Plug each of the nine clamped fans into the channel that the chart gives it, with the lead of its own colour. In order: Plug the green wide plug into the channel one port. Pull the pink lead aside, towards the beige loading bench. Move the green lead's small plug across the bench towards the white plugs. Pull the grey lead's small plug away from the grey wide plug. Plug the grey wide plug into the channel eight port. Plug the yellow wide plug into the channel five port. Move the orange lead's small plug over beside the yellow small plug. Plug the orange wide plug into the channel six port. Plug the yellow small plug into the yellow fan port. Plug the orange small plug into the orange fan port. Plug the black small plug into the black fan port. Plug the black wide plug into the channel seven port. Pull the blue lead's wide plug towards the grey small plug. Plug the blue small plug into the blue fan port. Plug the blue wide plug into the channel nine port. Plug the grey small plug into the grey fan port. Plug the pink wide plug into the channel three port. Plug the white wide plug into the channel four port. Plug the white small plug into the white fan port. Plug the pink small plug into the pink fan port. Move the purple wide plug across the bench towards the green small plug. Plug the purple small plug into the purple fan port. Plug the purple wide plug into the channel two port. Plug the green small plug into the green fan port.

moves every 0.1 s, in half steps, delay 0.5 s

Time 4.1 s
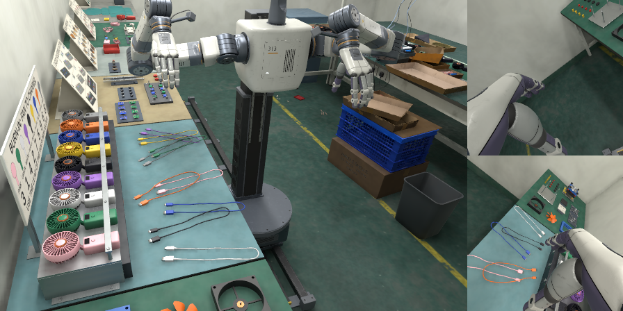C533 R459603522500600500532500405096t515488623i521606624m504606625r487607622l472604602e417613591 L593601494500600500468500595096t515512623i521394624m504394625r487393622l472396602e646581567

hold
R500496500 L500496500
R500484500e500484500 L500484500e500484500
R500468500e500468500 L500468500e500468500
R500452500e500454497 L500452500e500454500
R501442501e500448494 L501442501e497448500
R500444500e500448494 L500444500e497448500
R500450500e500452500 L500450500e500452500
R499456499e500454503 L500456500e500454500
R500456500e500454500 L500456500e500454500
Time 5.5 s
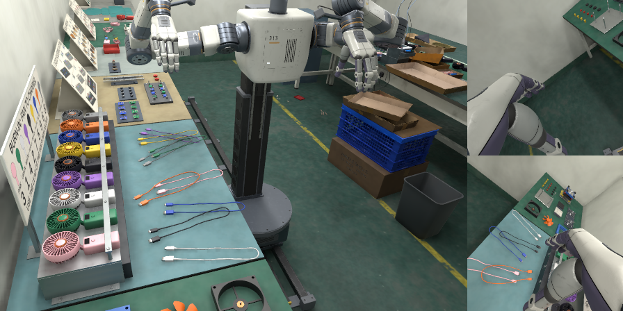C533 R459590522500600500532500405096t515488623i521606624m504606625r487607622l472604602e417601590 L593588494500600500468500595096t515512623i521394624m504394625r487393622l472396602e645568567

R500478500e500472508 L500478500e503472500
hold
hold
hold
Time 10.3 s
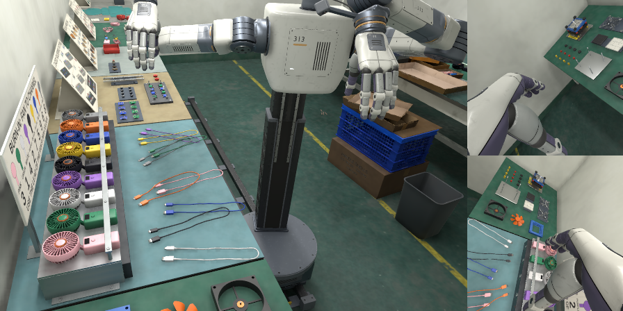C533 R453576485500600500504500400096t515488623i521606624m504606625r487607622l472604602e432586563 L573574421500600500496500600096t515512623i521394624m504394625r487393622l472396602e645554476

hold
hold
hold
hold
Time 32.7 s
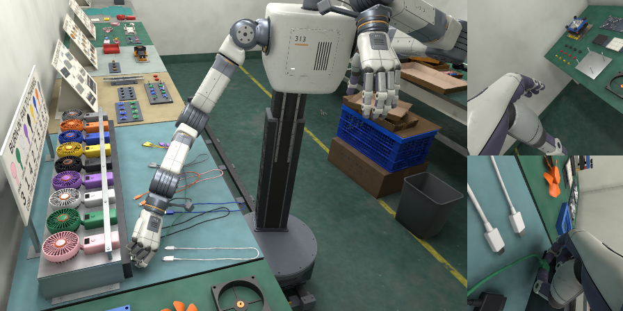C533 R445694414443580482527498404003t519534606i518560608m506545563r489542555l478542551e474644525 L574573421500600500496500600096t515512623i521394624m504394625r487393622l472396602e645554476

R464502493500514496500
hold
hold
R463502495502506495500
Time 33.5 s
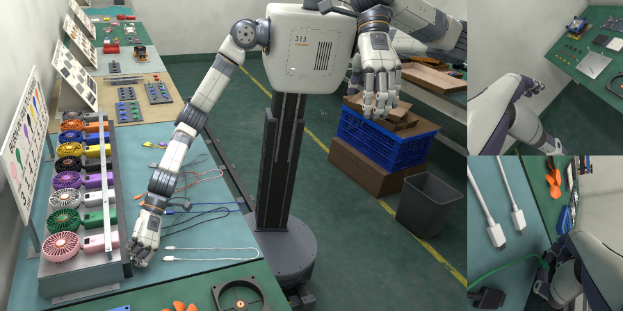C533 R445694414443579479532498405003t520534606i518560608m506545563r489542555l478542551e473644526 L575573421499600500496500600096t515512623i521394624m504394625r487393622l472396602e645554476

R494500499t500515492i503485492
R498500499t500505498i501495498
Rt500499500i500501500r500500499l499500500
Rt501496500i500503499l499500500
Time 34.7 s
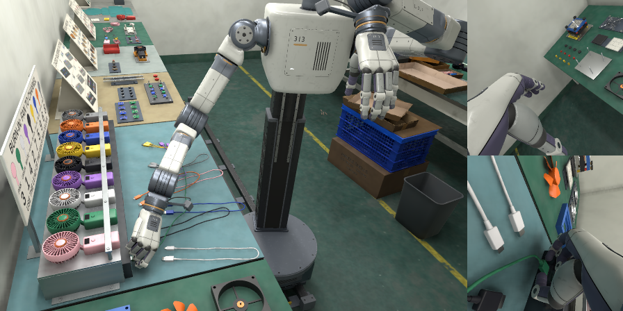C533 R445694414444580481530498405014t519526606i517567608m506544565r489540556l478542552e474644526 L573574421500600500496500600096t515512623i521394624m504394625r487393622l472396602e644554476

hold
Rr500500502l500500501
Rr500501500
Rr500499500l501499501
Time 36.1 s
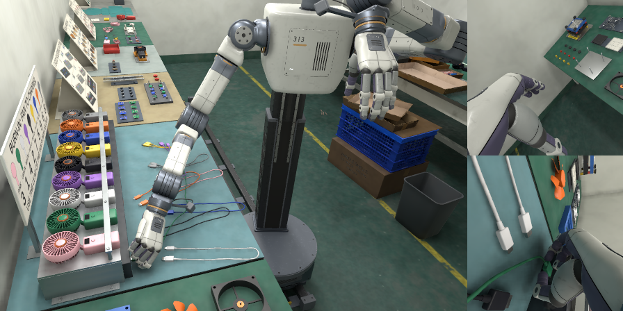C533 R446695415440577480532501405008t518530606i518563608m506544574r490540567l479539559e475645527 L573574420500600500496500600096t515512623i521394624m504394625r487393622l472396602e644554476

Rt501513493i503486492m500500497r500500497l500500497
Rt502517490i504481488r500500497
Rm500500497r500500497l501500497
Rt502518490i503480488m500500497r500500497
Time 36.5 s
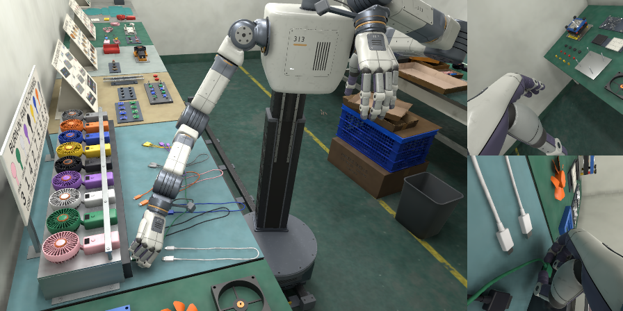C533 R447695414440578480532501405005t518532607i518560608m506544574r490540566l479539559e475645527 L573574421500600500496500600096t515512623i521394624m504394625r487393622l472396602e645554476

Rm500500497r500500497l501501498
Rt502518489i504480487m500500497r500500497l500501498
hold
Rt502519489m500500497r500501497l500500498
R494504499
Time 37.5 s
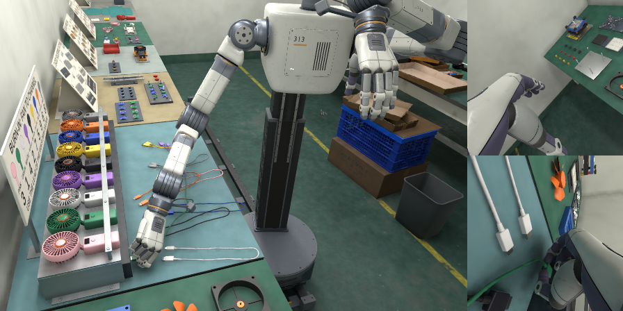C533 R447695414440578480532501405003t518533606i518560609m507544567r491540559l479540553e475645527 L573574421500600500496500600096t515512623i521394624m504394625r487393622l472396602e645554476

R480502500500496500500
R481504498500510500500
R483504495502520501500t500517491r500501499
R481504494502520501500
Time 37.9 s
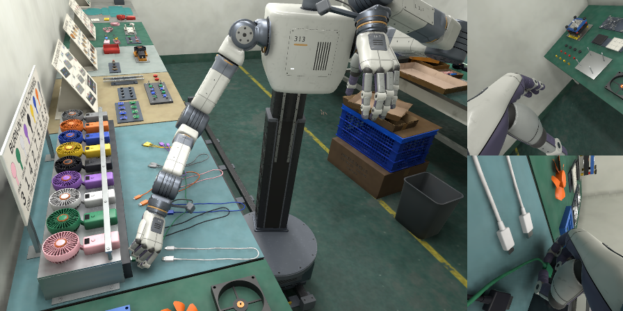C533 R446696414440578480532501405004t518533606i518560608m506545564r490541557l478541551e474645526 L574574421500600500496500600096t515512623i521394624m504394625r487393622l472396602e645554476

R479504498502508501500
R477504503500494500500
R473504506500484500500
R473504508501484503500
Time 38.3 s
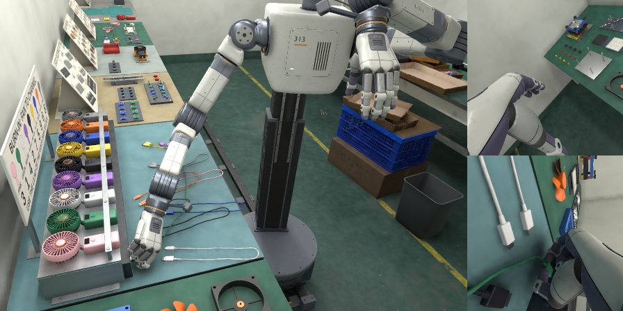C533 R445696414441577478535500406003t520534605i518560608m507545563r490542556l478542551e473644526 L574574421500600500496500600096t515512623i521394624m504394625r487393622l472396602e645554476

R476502505501496503500
R478502501500510500500
R479502497
R479502498500508500500
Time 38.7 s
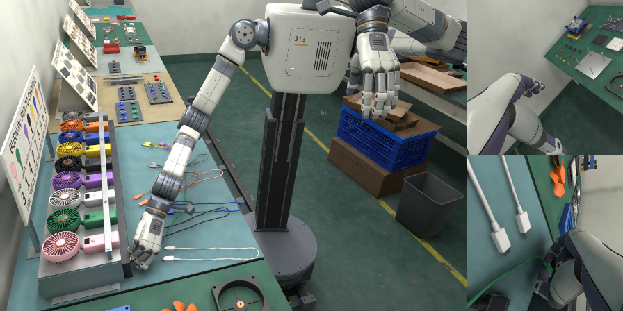C533 R445696413440578481531500405003t520534605i518559608m507545563r490543556l478542551e475645525 L574574421500600500496500600096t515512623i521394624m504394625r487393622l472396602e645554476

hold
hold
hold
R487504499
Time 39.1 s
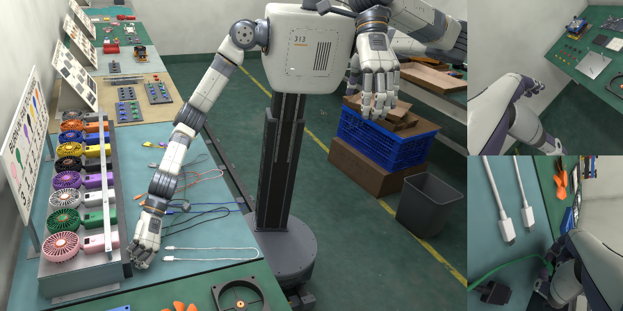C533 R445696414440577478535501406001t520536604i518560607m507545563r490543556l478542551e473644526 L574574421500600500496500600096t515512623i521394624m504394625r487393622l472396602e645554476

R494506499t500512494i503485492
R496508500t500504498i501494498
Rt500499500i500501500
Rt500497500i499503500
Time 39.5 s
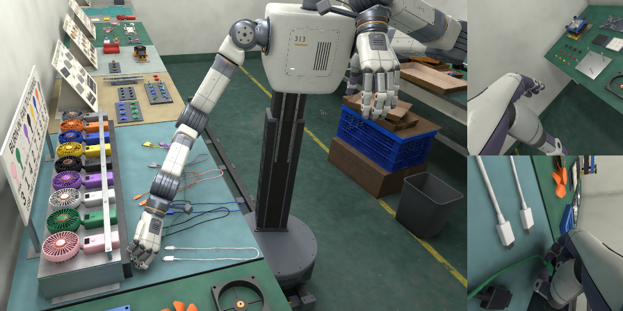C533 R445696414439577479533501406001t520535604i518559607m507545563r490543556l478542551e474644526 L574574421500600500496500600096t515512623i521394624m504394625r487393622l472396602e645554476

Rt500495500i500504500
Rt499492502i499507500m500499505r500500504l501498503
Rt498494502m500498507r500498505l500499503
Rt498497501i499503500m500498507r500498510l500499504
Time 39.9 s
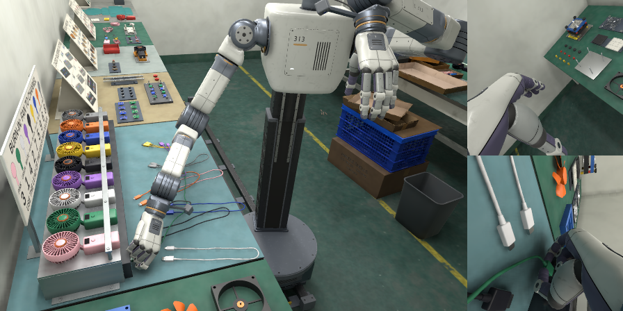C533 R445696414439577480532500405002t520535604i518560608m507545563r490543556l478542551e475645526 L573574421500600500496500600096t515512623i521394624m504394625r487393622l472396602e644554476

Rm500500506r500499509l500499503
Ri500499500m500501504r500500508l500499503
Rm500501503r500501507l501498505
Rr500501506l501499504
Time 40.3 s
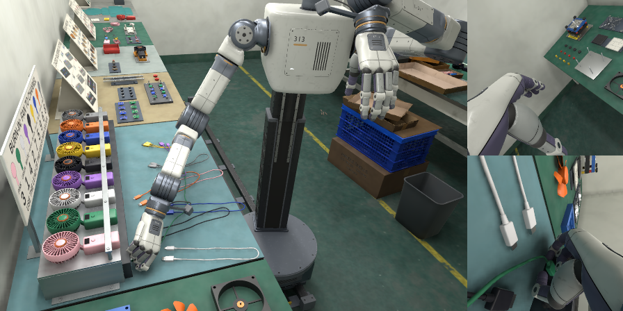C533 R445697414439577480532501405012t519528605i517567608m507544565r490542557l478541553e475645526 L573574421500600500496500600096t515512623i521394624m504394625r487393622l472396602e644554476

R493498495
Rr500502502
hold
Rr500502500
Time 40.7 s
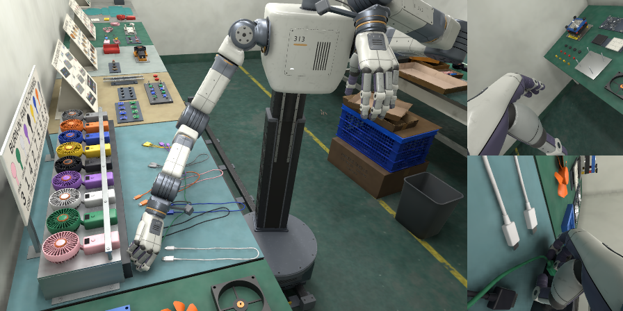C533 R445697414439577480532501405014t517526606i517568608m507543573r490539566l478540557e475645526 L573574421500600500496500600096t515512623i521394624m504394625r487393622l472396602e645554476

R495496496l500500499
R496490498
R500484500r500501500
R501480503
R503484503r500501499
Rr500500499
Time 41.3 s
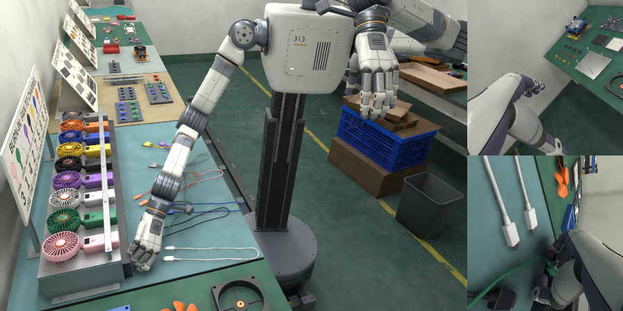C533 R445697414439577480532501405014t517526606i517567608m507543574r490540569l479539560e475645526 L573574421500600500496500600096t515512623i521394624m504394625r487393622l472396602e645554476

R502498501r500500498
hold
Rt500505500i501495500r500499498
hold
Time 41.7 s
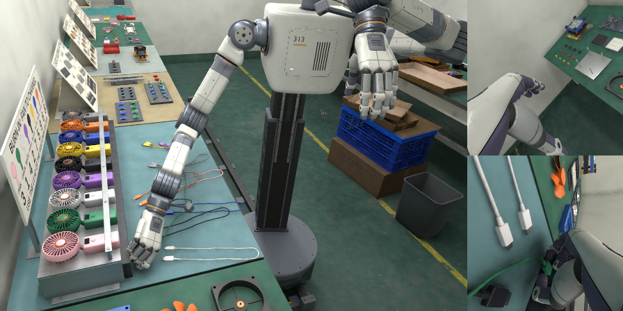C533 R445694415439577480532501405014t517526606i517567608m507543574r490541569l479539559e474645527 L573574421500600500496500600096t515512623i521394624m504394625r487393622l472396602e644554476

Ri501495500r500499499
Ri500499500
Rt500501501
Rt500502501
Rt500503500
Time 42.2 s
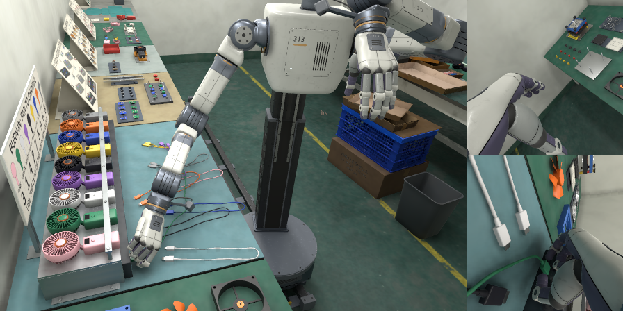C533 R445694415440577480532501405012t517527606i517566608m507543574r490541567l479539559e474645527 L573574421500600500496500600096t515512623i521394624m504394625r487393622l472396602e645554476

Rt500504500
hold
Rt500499500
Rt501505496i501492496m500500499r500500498l500501499
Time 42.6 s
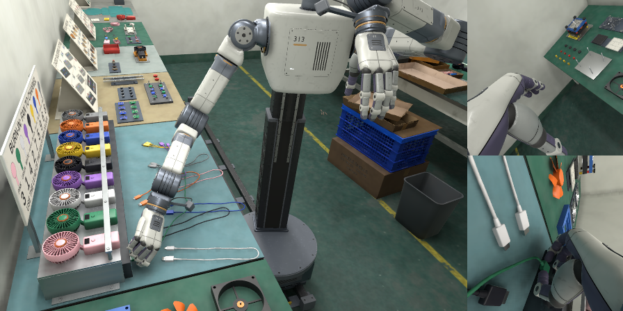C533 R445694415440577480532501405006t517531607i518563608m507543574r490541566l479539559e474645527 L573574421500600500496500600096t515512623i521394624m504394625r487393622l472396602e645554476

Rt502512492i503485492m500500497r500500497l501500498
Rt503517489i504482489r500500497l501501497
Rt502517490m500500497r500500497
Rt502518489i503482489m500500497r500500497l501500498
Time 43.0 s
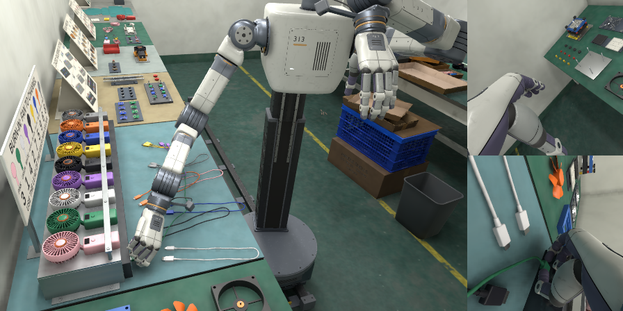C533 R445694415440577480532501405004t517534607i518563608m507543574r490541566l479539559e474645527 L573574421500600500496500600096t515512623i521394624m504394625r487393622l472396602e645554476

Rm500500497r500500497l500500498
Rm500500497r500500497l500500498
Rm500500497r500500497l500500498
hold
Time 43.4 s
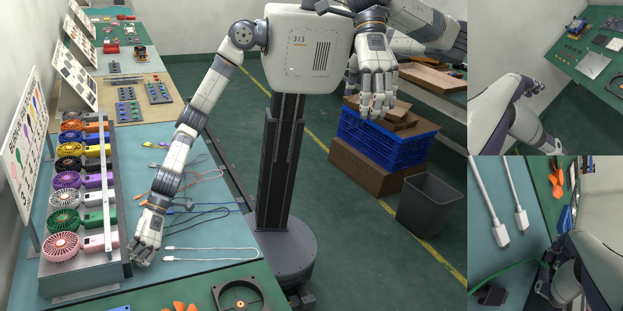C533 R445694415440577480532501405002t518535606i518562607m507543571r490540563l479540557e474645527 L573574421500600500496500600096t515512623i521394624m504394625r487393622l472396602e645554476

Rm500500497r500501497l500501498
R495500498
R486500496
R481500494m500501499r499501499l500501499
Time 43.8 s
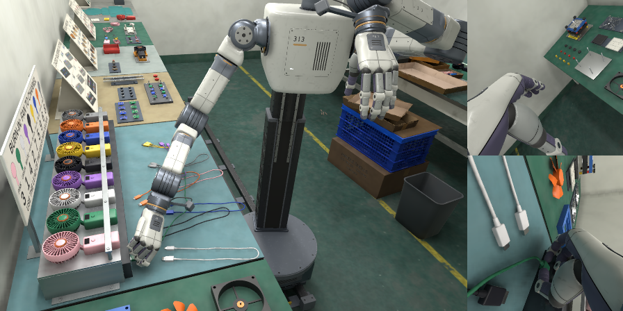C533 R445694415440577480532501405002t518535606i519562608m507544567r490540560l479540554e474645527 L573574421500600500496500600096t515512623i521394624m504394625r487393622l472396602e645554476

R476500494
R476500496500494500500
R477500499500488500500t500517490r500501499
R477502497499496502500
R479502493499510502500
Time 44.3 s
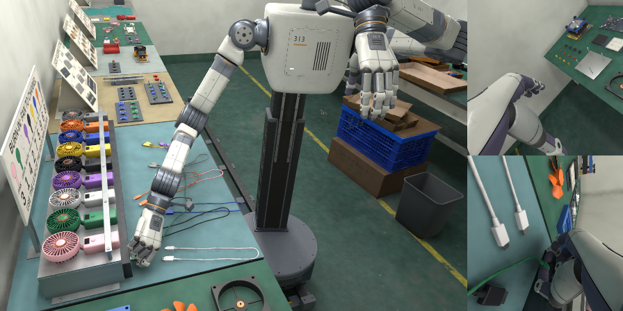C533 R445694414440577480532500405002t519536605i519562607m507544564r490541557l478541551e473644527 L574574421500600500496500600096t515512623i521394624m504394625r487393622l472396602e645554476

R480502491500520500500
R482502490500520500500
R479504493500508500500
R477504499500492500500e487492501
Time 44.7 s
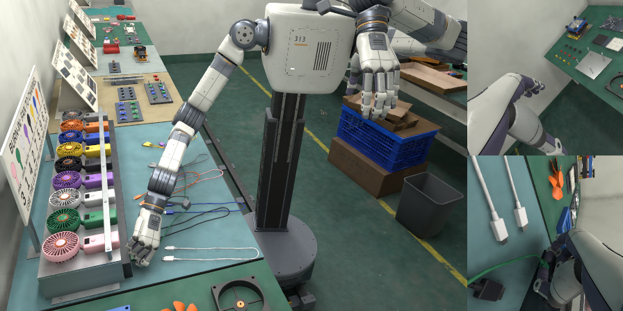C533 R445693414441578477537500407002t520535605i519562607m507545563r490542556l478542551e471643527 L574574421500600500496500600096t515512623i521394624m504394625r487393622l472396602e645554476

R473504501500484500500e469484511
R473504501500484500500e466482509
R475504498500496500500
R476504496500508500500
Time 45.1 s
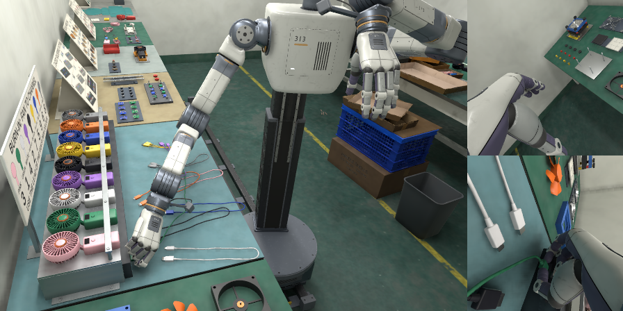C533 R444693414439577483528500404003t520534606i519561607m507545563r490542555l478542551e475645525 L574573421500600500496500600096t515512623i521394624m504394625r487393622l472396602e645554476

R478504495502512501500
hold
hold
hold
